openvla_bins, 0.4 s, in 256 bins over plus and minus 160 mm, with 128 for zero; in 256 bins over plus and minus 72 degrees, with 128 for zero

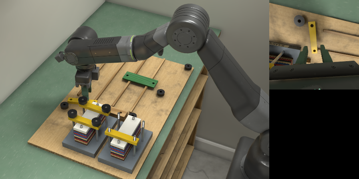R -167 13 1402, -3 75 66, 12 -66 75, 35. Base. Camera 1008, 3 -75 -66

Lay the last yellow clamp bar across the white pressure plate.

128 130 129 128 128 128 81 128 128 128
